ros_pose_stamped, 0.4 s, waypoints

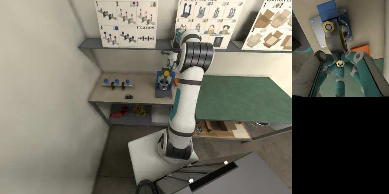R 601 -284 259, -1 0 -100, -3 -100 0, 13, tips 0 -15 147, 15 -5 146, 9 12 146, -9 12 145, -13 -4 146. Base. Camera 13 161 771, 57 -20 -80, -33 -94 0
pose: {position: {x: 0.6009, y: -0.2840, z: 0.2590}, orientation: {x: -1.000, y: 0.014, z: 0.006, w: 0.001}}
gripper: {position: 0.0132}
thumb: {thumb_x: 0.0000, thumb_y: -0.0148, thumb_z: 0.1465}
index: {index_x: 0.0148, index_y: -0.0048, index_z: 0.1457}
middle: {middle_x: 0.0086, middle_y: 0.0119, middle_z: 0.1462}
ring: {ring_x: -0.0086, ring_y: 0.0115, ring_z: 0.1454}
little: {little_x: -0.0135, little_y: -0.0045, little_z: 0.1460}
base: {forward: 0.0000, left: 0.0000, turn_left: 0.000}

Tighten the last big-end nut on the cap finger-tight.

pose: {position: {x: 0.6011, y: -0.2839, z: 0.2614}, orientation: {x: -1.000, y: -0.011, z: 0.000, w: -0.001}}
gripper: {position: 0.0143}
thumb: {thumb_x: 0.0000, thumb_y: -0.0161, thumb_z: 0.1467}
index: {index_x: 0.0159, index_y: -0.0051, index_z: 0.1459}
middle: {middle_x: 0.0089, middle_y: 0.0129, middle_z: 0.1467}
ring: {ring_x: -0.0095, ring_y: 0.0115, ring_z: 0.1455}
little: {little_x: -0.0147, little_y: -0.0047, little_z: 0.1463}
base: {forward: 0.0000, left: 0.0001, turn_left: 0.000}
